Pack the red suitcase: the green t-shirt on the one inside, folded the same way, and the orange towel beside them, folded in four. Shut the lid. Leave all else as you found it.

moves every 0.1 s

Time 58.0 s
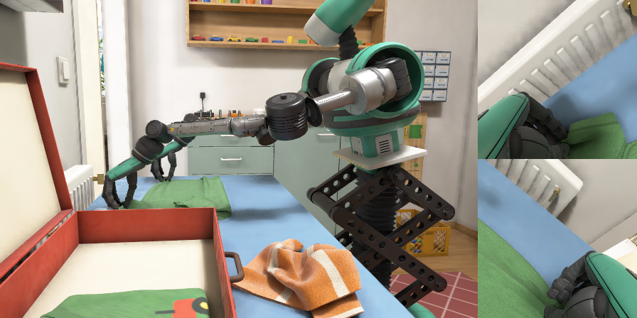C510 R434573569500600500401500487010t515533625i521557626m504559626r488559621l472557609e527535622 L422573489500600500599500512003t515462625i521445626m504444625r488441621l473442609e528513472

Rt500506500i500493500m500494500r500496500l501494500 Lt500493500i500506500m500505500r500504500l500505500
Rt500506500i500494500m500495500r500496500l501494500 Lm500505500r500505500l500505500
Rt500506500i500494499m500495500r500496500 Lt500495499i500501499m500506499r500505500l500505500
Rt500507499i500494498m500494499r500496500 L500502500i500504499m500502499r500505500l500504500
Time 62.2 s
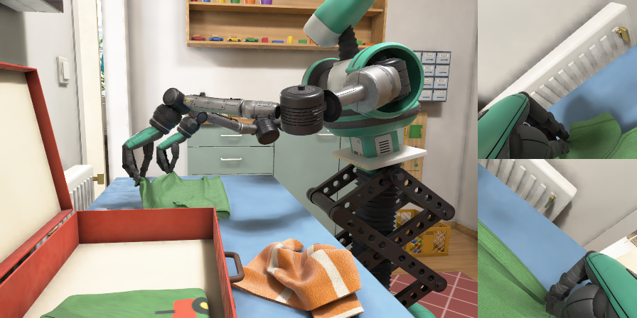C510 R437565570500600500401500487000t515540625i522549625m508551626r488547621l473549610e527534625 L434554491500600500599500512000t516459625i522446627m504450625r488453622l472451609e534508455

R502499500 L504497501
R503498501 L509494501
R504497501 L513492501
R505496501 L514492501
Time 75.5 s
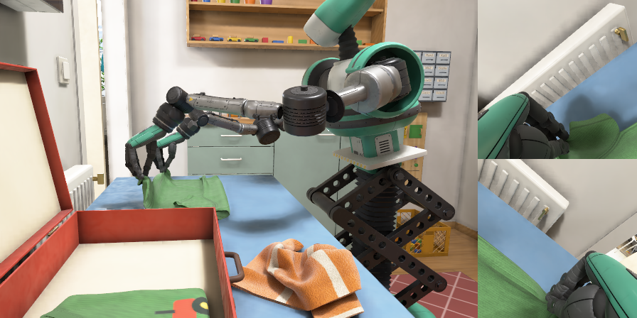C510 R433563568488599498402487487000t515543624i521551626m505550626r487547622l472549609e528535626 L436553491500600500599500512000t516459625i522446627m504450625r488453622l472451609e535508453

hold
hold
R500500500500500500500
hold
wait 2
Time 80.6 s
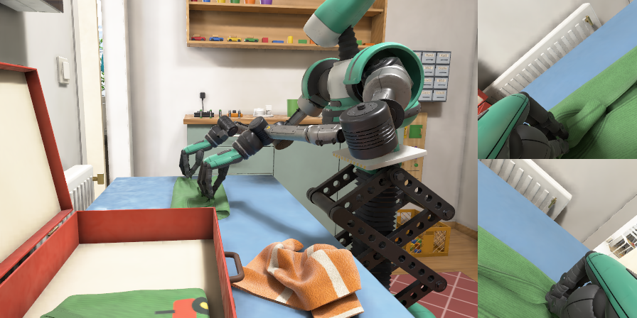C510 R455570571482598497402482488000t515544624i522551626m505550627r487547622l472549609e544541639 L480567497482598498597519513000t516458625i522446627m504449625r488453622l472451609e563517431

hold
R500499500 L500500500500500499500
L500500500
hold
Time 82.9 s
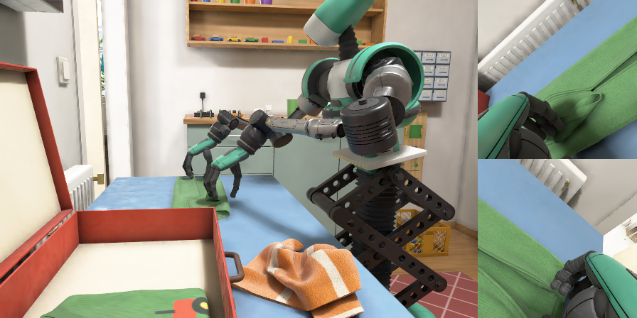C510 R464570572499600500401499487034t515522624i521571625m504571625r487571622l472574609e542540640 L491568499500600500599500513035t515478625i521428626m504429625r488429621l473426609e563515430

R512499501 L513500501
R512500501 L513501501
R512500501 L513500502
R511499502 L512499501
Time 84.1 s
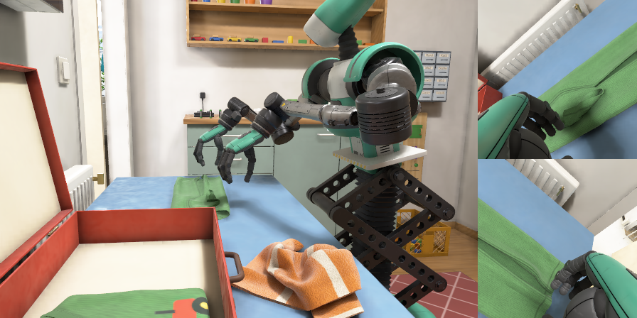C510 R473557575500600500401500487034t515522624i521571625m504571625r487571622l472574609e544537645 L499555497500600500599500513035t515478625i521428626m504429625r488429621l473426609e568509426

R501471506 L497474491
R502470507e492488504 L497474491
R502470507 L497475492
R501472506 L498476492
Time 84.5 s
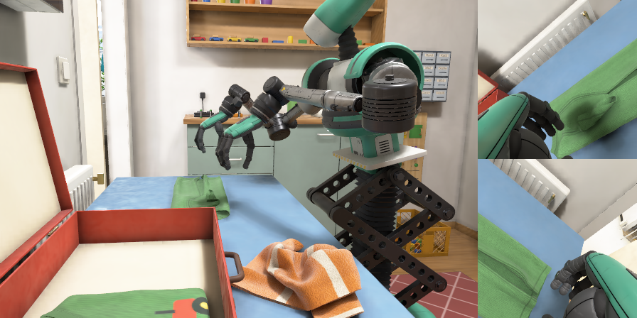C510 R474546577500600500401500487034t515522624i521571625m504571625r487571622l472574609e541533646 L498545493500600500599500513035t515478625i521428626m504429625r488429621l473426609e570504424

R501482504 L498484495
hold
hold
hold
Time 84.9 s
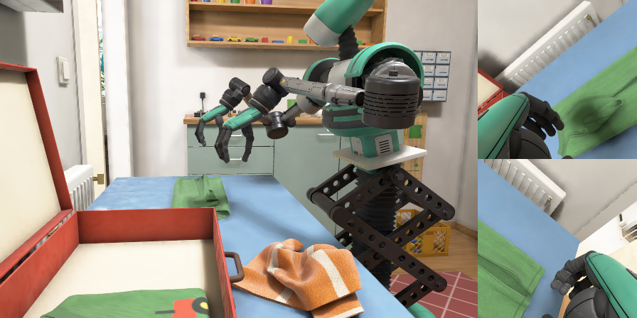C510 R474541578500600500401500487034t515522624i521571625m504571625r487571622l472574609e539531646 L498541492500600500599500513035t515478625i521428626m504429625r488429621l473426609e570503424

hold
R501500503 L497500507500503500500t500501500i500499500m500499500r500499500l500499500
R502500507 L494500515500506500500
R503500511 L491500522500509500500
R503500513 L489500524500510500500
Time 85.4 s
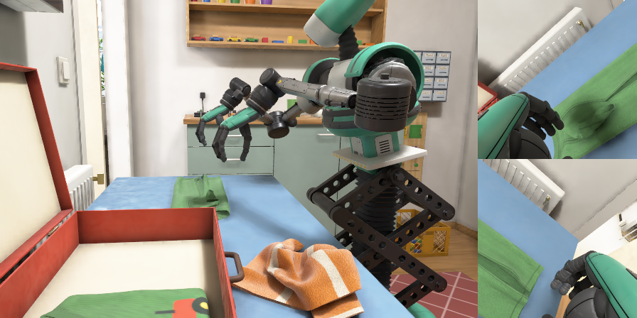C510 R475541581500600500401500487034t515522624i521571625m504571625r487571622l472574609e541531648 L496541497500600500600500506036t515479625i521428626m504428625r488428621l473425609e566504426

R504500514 L488500527500512500500
R505499516 L487500529500512500500
R505500517 L486501532500513501500e476504515
R505500518 L486501534500514501500
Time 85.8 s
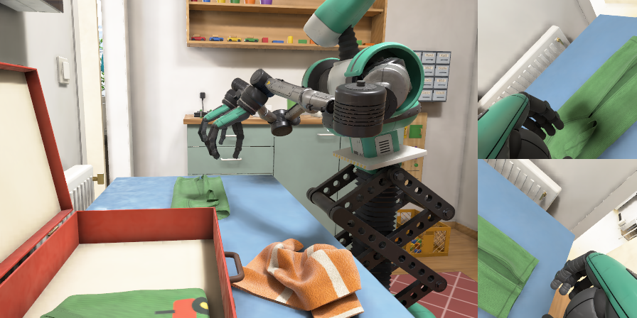C510 R476541587500600500401500487034t515522624i521571625m504571625r487571622l472574609e546529653 L490542508500600500599500489036t515479625i521428626m504428625r488428621l473425609e556507431

R505500518 L485501536500516500500
R506499519 L485502538501516500500
R506500520 L484502540501516500500
R506500521 L484502540500517501500
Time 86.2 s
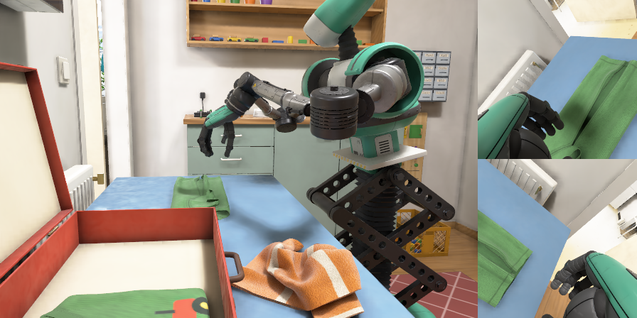C510 R479541594500600500401500487034t515522624i521571625m504571625r487571622l472574609e552525659 L484542523500600500595500468036t515479625i521428626m504428625r488428621l473425609e546509440

R506500521 L484502541500517501500
R506500522 L485504541500517500500e478501528
R507500522 L485505541500517500500e478499529
R507499521 L485506541500517500500
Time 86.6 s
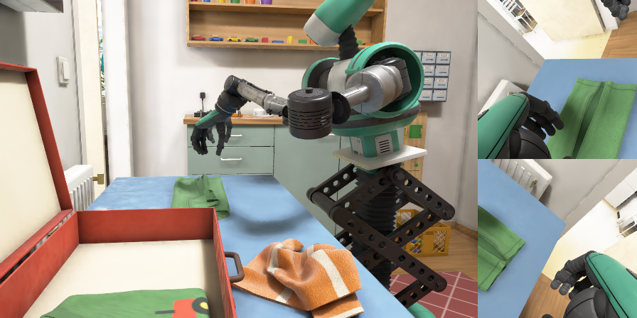C510 R481541603500600500401500487034t515522624i521571625m504571625r487571622l472574609e561519666 L478544539500600499584499446036t515479625i521428626m504428625r488428621l473425609e537510452

R506500520 L486509540500517499500
R505499520 L486511539499516499500
R505500519 L487515538499515499500
R506500518 L488517536499515500500
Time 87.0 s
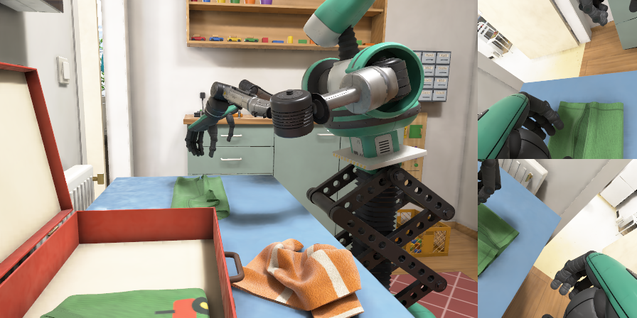C510 R483541610500600500401500487034t515522624i521571625m504571625r487571622l472574609e568518668 L472548555502600498570497428036t515479625i521428626m504428625r488428621l473425609e529511466

R505500517 L489517534500514500500
R505500516 L490517531500513500500
R504500514 L491516528499511499500
R504500513 L492516526499510499500
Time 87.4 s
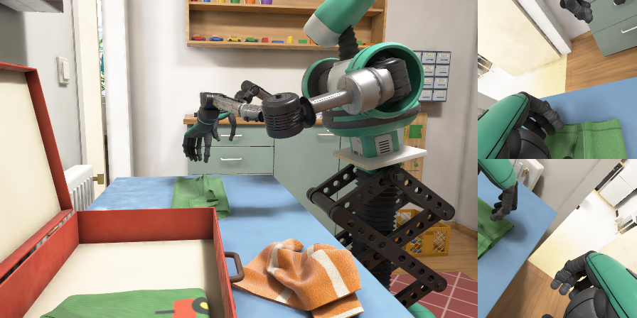C510 R485541617500600500401500487034t515522624i521571625m504571625r487571622l472574609e574522667 L468555568502600496555495417036t515479625i521428626m504428625r488428621l473425609e526512479

R504499512 L493513523500509500500
R504500510 L495512519500508500500
R502500506 L497506512500505500500
L499502505
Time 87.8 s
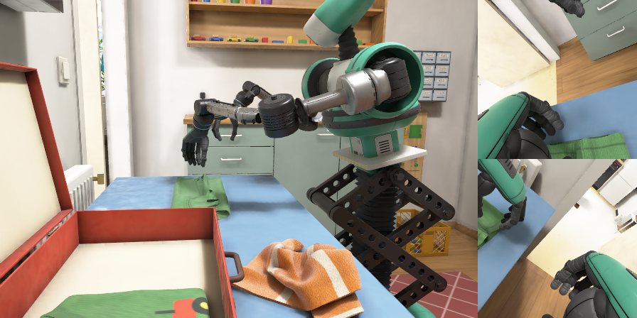C510 R486541621500600500401500487034t515522624i521571625m504571625r487571622l472574609e577525666 L466560576503600495546494411036t515479625i521428626m504428625r488428621l473425609e525513490

hold
L500500499500500501500
hold
L500500500
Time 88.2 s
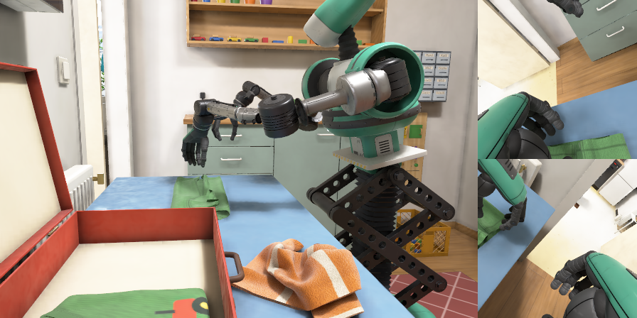C510 R486541621500600500401500487034t515522624i521571625m504571625r487571622l472574609e577525666 L465560576502600495546495411036t515479625i521428626m504428625r488428621l473425609e525513490

L500501500
L500504500
L500508500
L500510499
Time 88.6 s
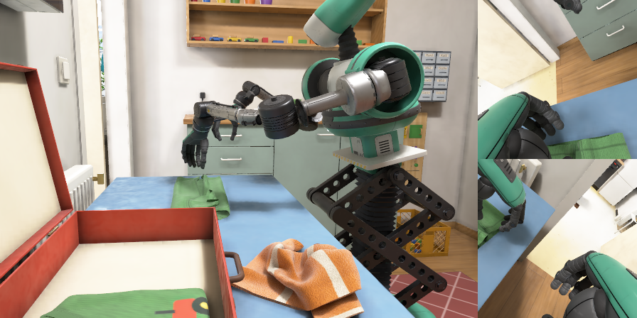C510 R486541621500600500401500487034t515522624i521571625m504571625r487571622l472574609e577525666 L465562576502600495546495411036t515479625i521428626m504428625r488428621l473425609e525514490

L501512499e500501500
L501513499
L501513500499500500500
L501515500499500499500
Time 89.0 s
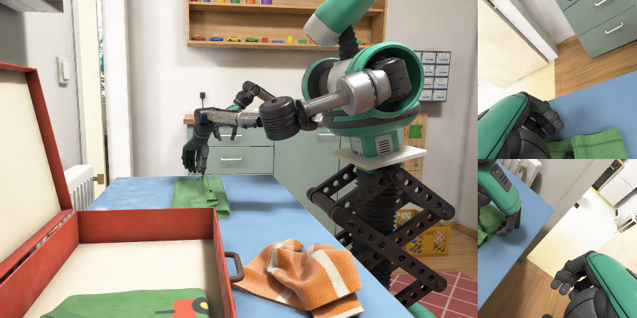C510 R486541621500600500401500487034t515522624i521571625m504571625r487571622l472574609e577525666 L466567576502600494546494411036t515479625i521428626m504428625r488428621l473425609e526515490

L500514500
L500513499
L500511499
L501509499
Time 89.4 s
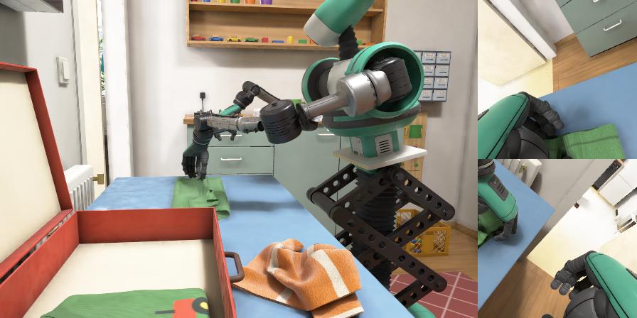C510 R486541621500600500401500487034t515522624i521571625m504571625r487571622l472574609e577525666 L466572576503600494546493411036t515479625i521428626m504428625r488428621l473425609e526517491

L500506500
hold
L500502500499500500500
Lt500499500
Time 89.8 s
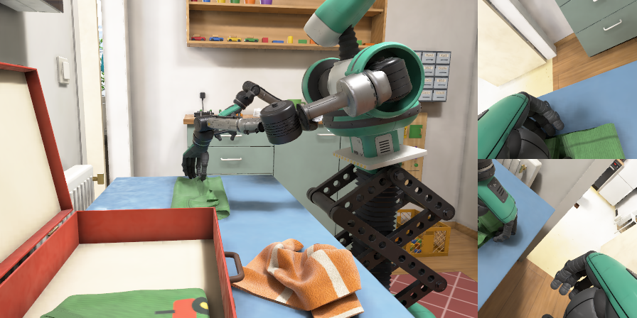C510 R486541621500600500401500487034t515522624i521571625m504571625r487571622l472574609e577525666 L466573576503600494546493411036t515479625i521428625m504428625r488428621l473425609e527518492

hold
Lt500496500i500502500m500503500r500502500l500503500
L501502498t500494500i500504500m500505500r500505500l500505500
L501502497t500494500m500505500l500505500
L502502496t500494500i500505500m500505500r500504500l500505500
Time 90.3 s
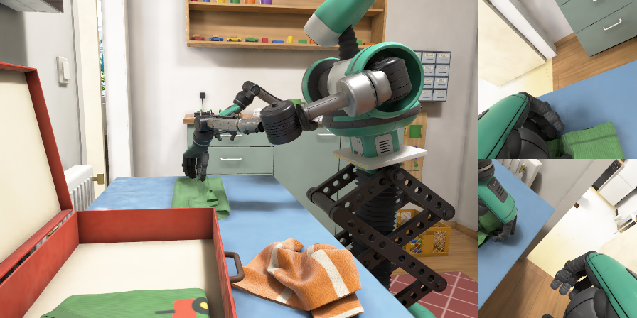C510 R486541621500600500401500487034t515522624i521571625m504571625r487571622l472574609e577525666 L466573576503600494546494411030t515476625i521430625m504431625r488431621l473429609e527518491

L502502495t500494500i500505500m500505500r500504500l500505500
L502502495t500494500i500505500m500505500r500504500l500505500
L501502496t500494500i500505500m500505500r500504500l500505500
L501502496t500494500i500505500m500505500r500504500l500505500
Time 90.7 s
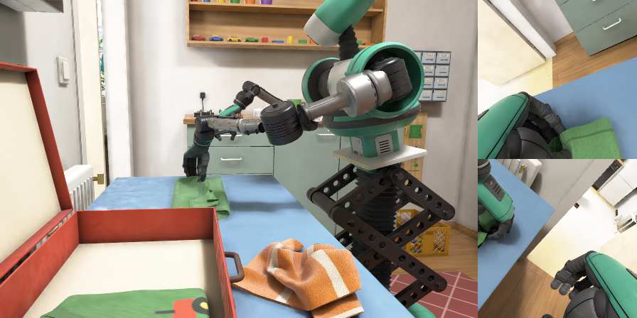C510 R486541621500600500401500487034t515522624i521571625m504571625r487571622l472574609e577525666 L466573574503600494546493411017t515469625i521436626m504438626r488436621l472436609e527518490

L501502496t500494500i500506500m500506500r500504500l500505500
L501502496t500493500i500506500m500506500r500504500l500505500
L501502496t500493499i500506499m500506499r500504500l500505500
Lt500492499i500506499m500506499r500504500l500505500
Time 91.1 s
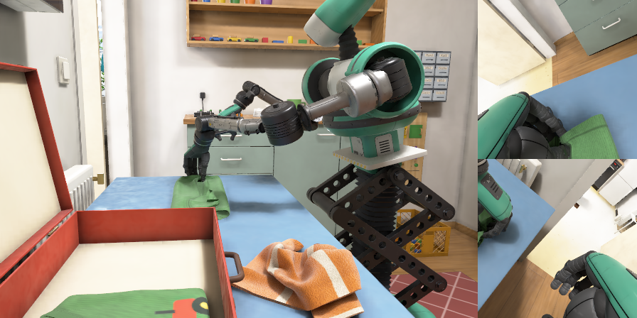C510 R486541621500600500401500487034t515522624i521571625m504571625r487571622l472574609e577525666 L467573573503600494546493411005t515463625i521443626m504444626r488441621l472442609e527518488

Lt500492499i500505500m500506500r500505500l500505500
Li500504500m500505500r500505500l500505500
Lt500498499i500505500m500506500r500505500l500505500
Li500507499r500505500l500504500
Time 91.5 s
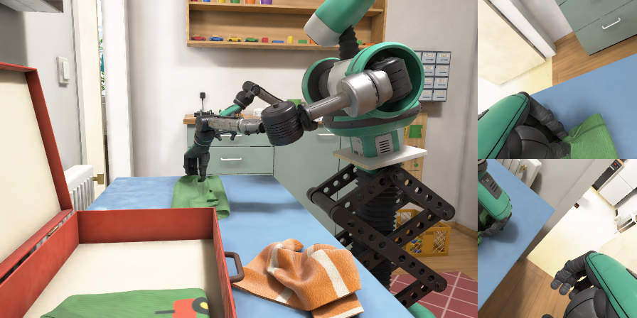C510 R486541621500600500401500487034t515522624i521571625m504571625r487571622l472574609e577525666 L467573573503600494546493411000t516461626i521446626m504448626r488447622l472448609e527518488

L500503499r500505500
Lt500487496i499506497m500504497r500504500
Lt502471488i498513494m501507495
Lt505458479i497520490m501511494
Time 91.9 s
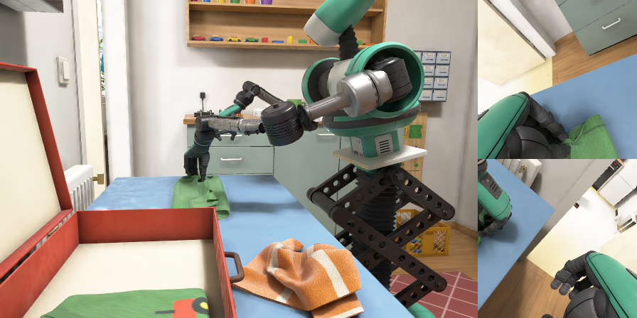C510 R486541621500600500401500487034t515522624i521571625m504571625r487571622l472574609e577525666 L467573573503600494546493411000t515462625i522448626m504452626r488452622l472451609e527518488

Lt505457476i497524488m502512493
Li497524488m500512493
Lt505458476
hold
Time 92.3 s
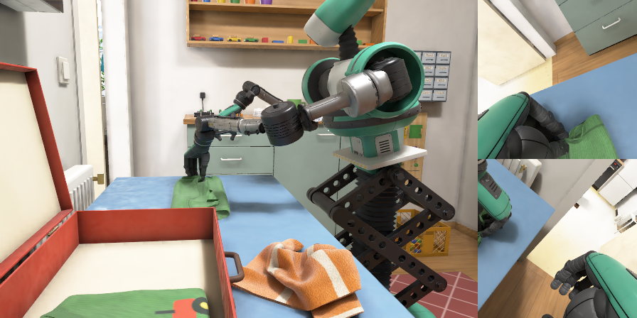C510 R486541621500600500401500487034t515522624i521571625m504571625r487571622l472574609e577525666 L467573573503600494546493411000t515459625i522446626m503453625r488453622l472451609e527518488

hold
Li497526488
L500500499501500500500
L500496498502501501500
L499491497502501501500t506460477m503511494
L499486496503502501500i497528487
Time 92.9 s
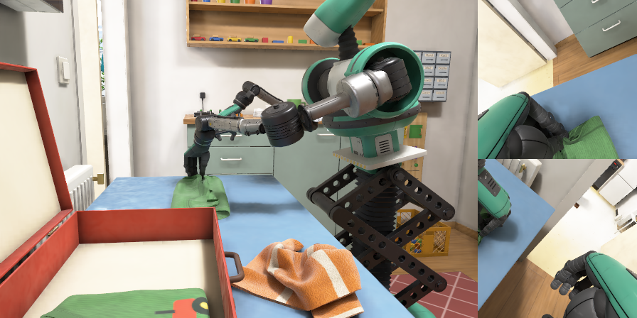C510 R486541621500600500401500487034t515522624i521571625m504571625r487571622l472574609e577525666 L467572572502600496545495411000t514450622i522445627m502453625r488453622l472451609e527518486

R501499500 L500482495504502502500t506468480
L500481493504503502500
L500481492504504502500
L500481491504505502500
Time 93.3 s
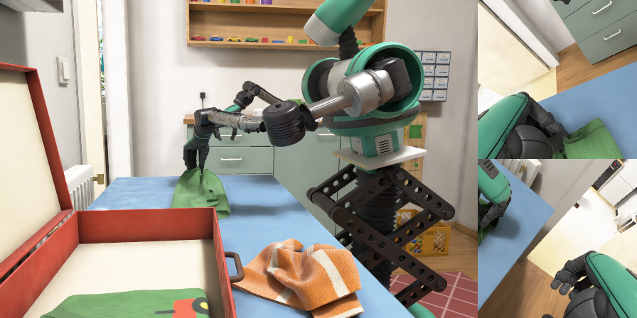C510 R486541621500600500401500487034t515522624i521571625m504571625r487571622l472574609e577525666 L466565570499600501541501409000t514450622i522444627m502453625r488453622l472451609e527517481

L501483490504505501500
L501484489504505501500
L501486491504505501500t506468480
L500488491503504501500
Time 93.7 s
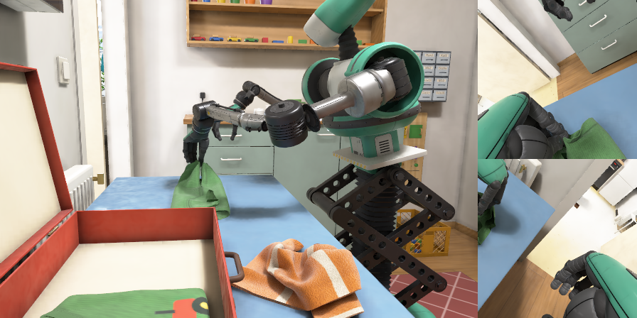C510 R486541621500600500401500487034t515522624i521571625m504571625r487571622l472574609e577525666 L467559566497600506536506407000t514450622i522444627m502453625r488453622l472451609e528517476

L501492494
L501496497501501500500
Le499497498
L500500500
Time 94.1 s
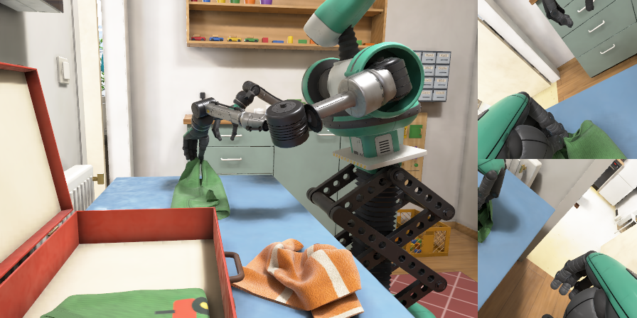C510 R486541621500600500401500487034t515522624i521571625m504571625r487571622l472574609e577525666 L467556565497600508533509406000t514450622i522444627m502453625r488453622l472451609e529517474

hold
hold
hold
L500503503499499500500
L500506507498498499500
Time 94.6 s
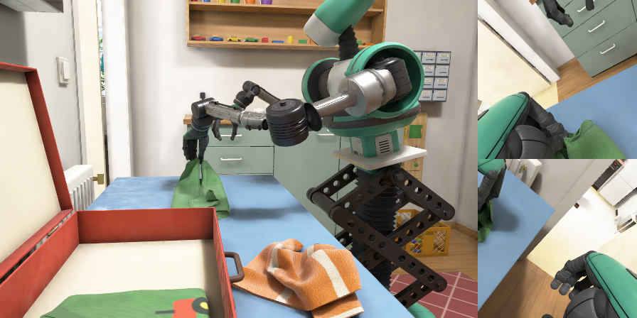C510 R486541621500600500401500487034t515522624i521571625m504571625r487571622l472574609e577525666 L467556564497600508533509406000t514450622i522444627m502453625r488453622l472451609e528516474

L500509510497496499500
L499511511497496499500
L499513511497495499500
L500514511496495499500
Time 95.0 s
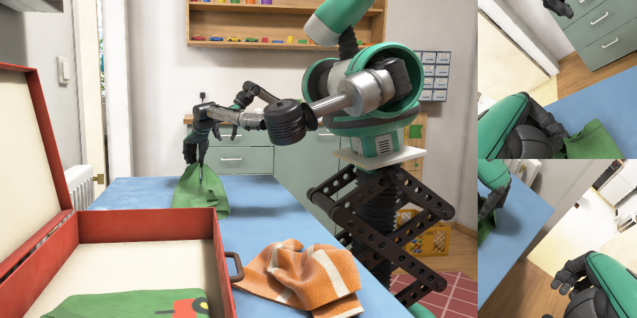C510 R486541621500600500401500487034t515522624i521571625m504571625r487571622l472574609e577525666 L466560568498600505537505407000t514450622i522444627m502453625r488453622l472451609e527517479

L500515511496495499500
L500515509497496499500
L500516508497497499500
L500515506498497499500
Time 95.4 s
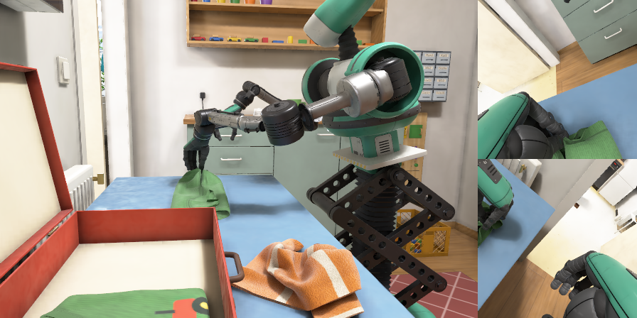C510 R486541621500600500401500487034t515522624i521571625m504571625r487571622l472574609e577525666 L466567572500600499544499410000t514450622i522444627m502453625r488453622l472451609e527517484

L500513505498498499500
L500511504
L500506502499499500500
hold
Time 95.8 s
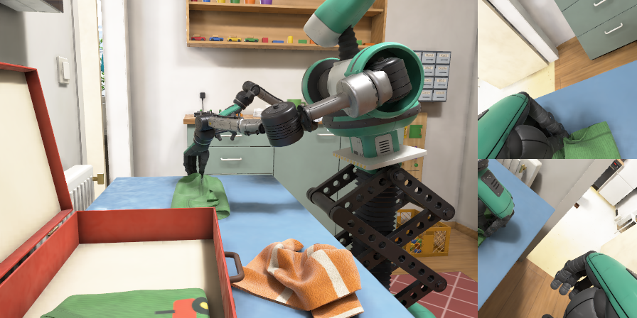C510 R486541621500600500401500487034t515522624i521571625m504571625r487571622l472574609e577525666 L466572574502600497546497411000t514450622i522444627m502453625r488453622l472451609e527519487

hold
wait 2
Lt506469481i497526489m503511494
Lt504482490i498515494m502503497r499493501l498493501
L500499501t501512501i500495499m501485500r499482502l497482502
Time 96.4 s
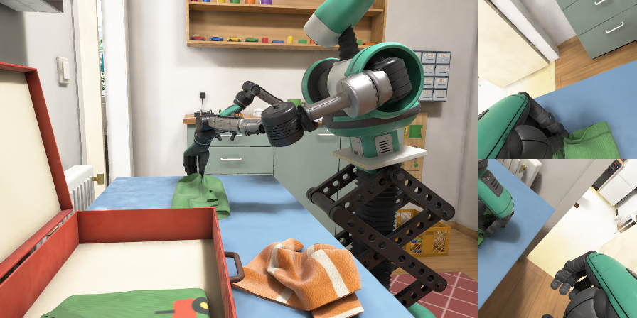C510 R486541621500600500401500487034t515522624i521571625m504571625r487571622l472574609e577525666 L466572574501600497546497411000t515449622i522443627m503452625r487449622l471447610e527519487

Lt501528503i499482499m500474501r499473501l500473500
Lt500536503i500479498m500475501r500481499
Lt499529501i499483499m501483499r501491498
Lt499512499m501492499r501494499l502494499
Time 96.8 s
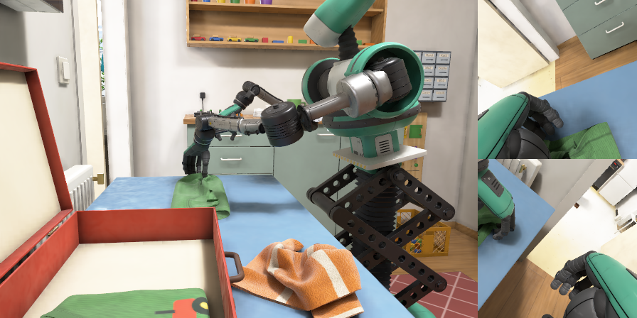C510 R486541621500600500401500487034t515522624i521571625m504571625r487571622l472574609e577525666 L466571574501600497546497411041t516481624i521424625m503426625r487427622l471423610e527518488

Lt499503500
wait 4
L500499500
hold
L500498501
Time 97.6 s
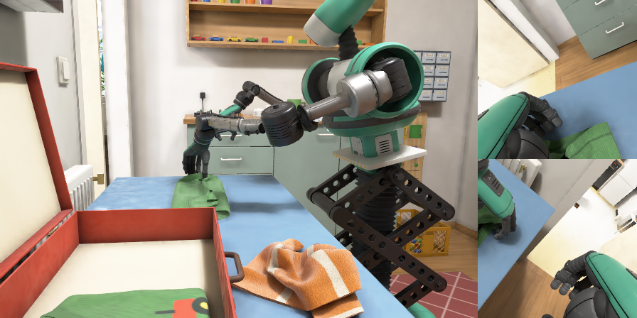C510 R486541621500600500401500487034t515522624i521571625m504571625r487571622l472574609e577525666 L466571574501600497546497411047t515484624i521422625m504422625r488423622l473420609e527518488

hold
L499498500
L500497499
L501494498
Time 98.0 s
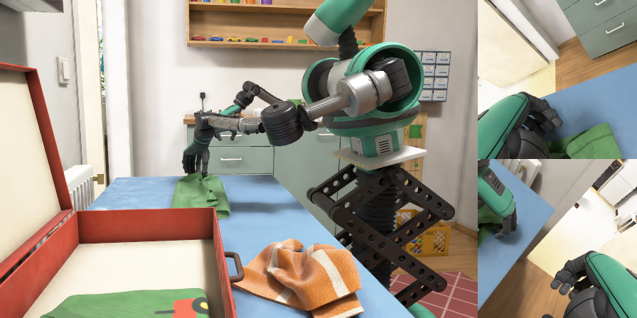C510 R486541621500600500401500487034t515522624i521571625m504571625r487571622l472574609e577525666 L466570574501600497546497411047t515484624i521422625m504422625r488423622l473420609e527518488

L501493497
L501493497
L501493497
L501493497
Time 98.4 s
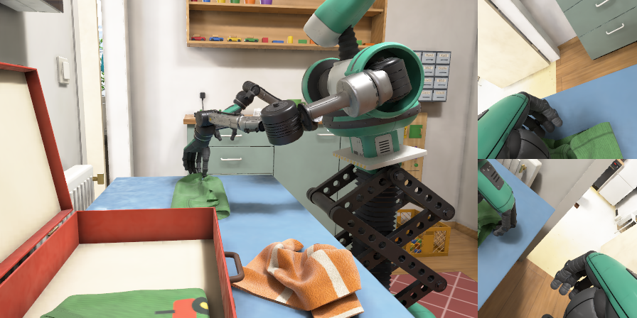C510 R486541621500600500401500487034t515522624i521571625m504571625r487571622l472574609e577525666 L466568573501600497546497411047t515484624i521422625m504422625r488423622l473420609e527517486

L501493497
L501493498
hold
hold
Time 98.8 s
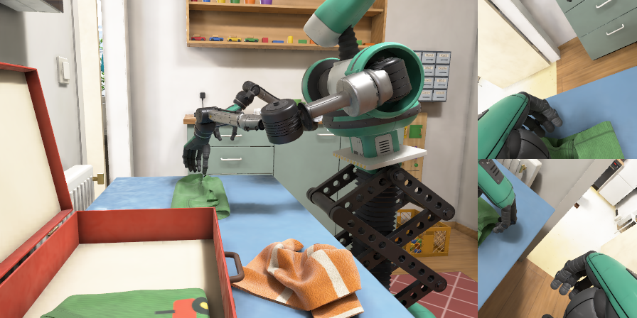C510 R486541621500600500401500487034t515522624i521571625m504571625r487571622l472574609e577525666 L467566572501600497546497411047t515484624i521422625m504422625r488423622l473420609e527517485

hold
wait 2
L501500495501503500500
L502500490501506500500
L502501486502508501500e502501486
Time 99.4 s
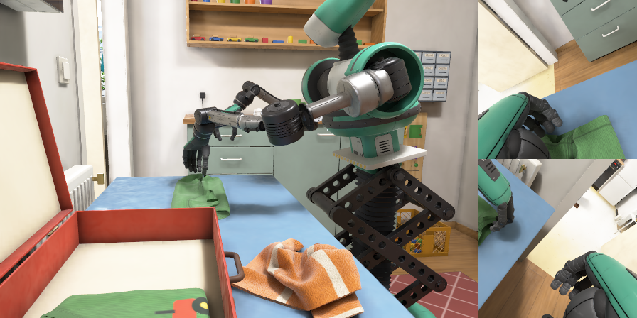C510 R486541621500600500401500487034t515522624i521571625m504571625r487571622l472574609e577525666 L467566570501600498542498409047t515484624i521422625m504422625r488423622l473420609e527517483

L502503487502509501500
L501505490502507501500
L501507494501505500500
L501510497
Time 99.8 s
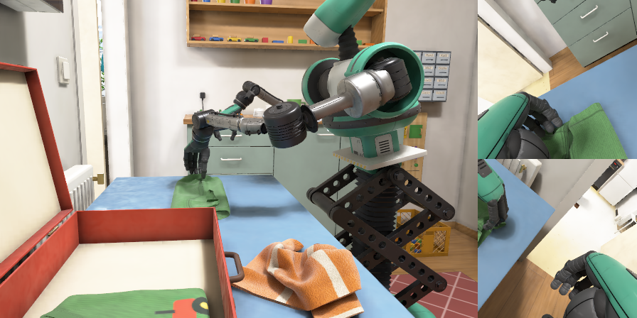C510 R486541621500600500401500487034t515522624i521571625m504571625r487571622l472574609e577525666 L467568567500600500534500406047t515484624i521422625m504422625r488423622l473420609e528518480

L501514498
L501514500
L500512500
L500507500
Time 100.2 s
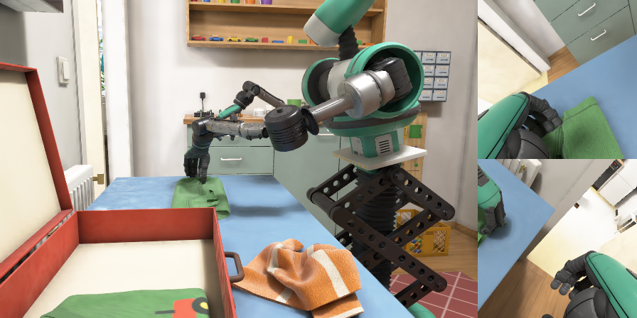C510 R486541621500600500401500487034t515522624i521571625m504571625r487571622l472574609e577525666 L467573566500600500533500406047t515484624i521422625m504422625r488423622l473420609e529520480

hold
Li500501500
Lt501499500m500500501
Li501501500
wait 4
Lt501498500
hold
Li499501500m499500500
hold
Lt501497500i500503500m500503500r500502500l500502500
L500502498t500495500i500505500m500505500r500505500l500505500
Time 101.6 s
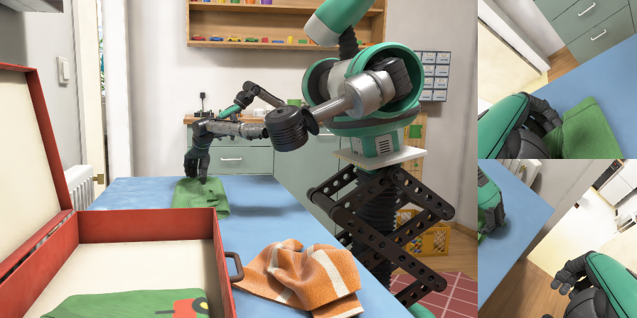C510 R486541621500600500401500487034t515522624i521571625m504571625r487571622l472574609e577525666 L468573566500600500533500406044t515484624i521424625m504424625r488424622l473421609e529521480

L501502497i500505500m500505500r500505500l500505500
L501502496t500495500i500505500m500505500r500505500l500505500
L501502496t500495500i500505500m500505500r500505500l500505500
L501502496i500505500m500505500r500505500l500505500
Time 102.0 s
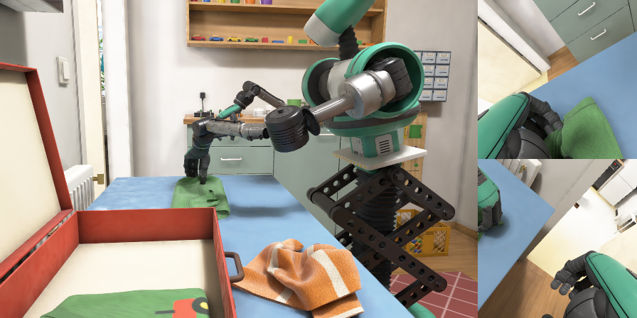C510 R486541621500600500401500487034t515522624i521571625m504571625r487571622l472574609e577525666 L468573565500600500533500406033t515479624i521431625m504431625r488430622l473428609e529521479

L502502497t500496500i500505500m500505500r500505500l500505500
L502502497t500496500i500505500m500505500r500505500l500505500
L501502496t500496500i500505500m500505500r500505500l500505500
L501502496t500495500i500506500m500505500r500505500l500505500
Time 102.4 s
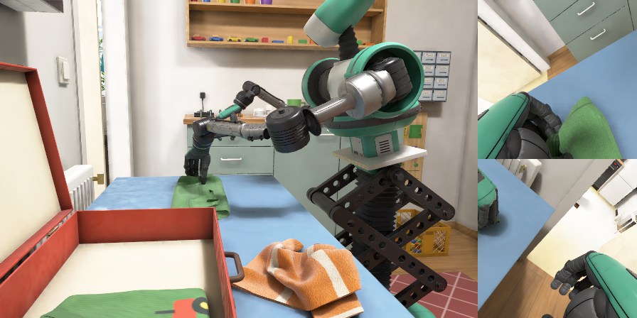C510 R486541621500600500401500487034t515522624i521571625m504571625r487571622l472574609e577525666 L468573564500600500533500406023t515474624i521436626m504437625r488436622l473434609e529521478

L501503496t500495500i500506500m500505500r500505500l500505500
L501503496t500495500i500506500m500505500r500505500l500505500
L501502496t500495500i500506500m500505500r500505500l500505500
L501502496t499495500i500507500m500505500r500506500l500505500
